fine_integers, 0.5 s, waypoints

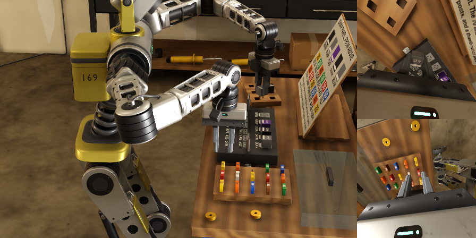R 304 -328 148, 0 0 -100, -99 13 0, 26. L 478 133 105, 0 0 -100, 50 -86 0, 27. Base. Camera 160 -1653 913, 2 89 -46, 100 -2 0
30388,-32772,14844,20728,-23607,85,2613,47773,13269,10460,-30292,-8174,62,2670,0,0,0

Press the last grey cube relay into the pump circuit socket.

30347,-32770,14816,20730,-23610,71,2613,47679,3692,9753,-31388,1417,24,0,-2,2,3
